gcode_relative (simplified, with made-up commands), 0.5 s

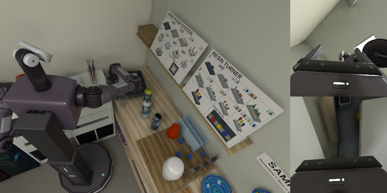R 558 -229 32, 23 13 -96, 26 -96 -7, 4. L 230 184 429, 0 0 100, -95 32 0, 110. Base. Camera -473 -446 1174, 63 -7 -78, 1 -100 9

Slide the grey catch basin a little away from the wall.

T1 G91 G1 X-1.3 Y11.1 Z0.8 A0.1 B0.0 C-0.9 S0.5
T2 G91 G1 X0.4 Y-0.4 Z0.0
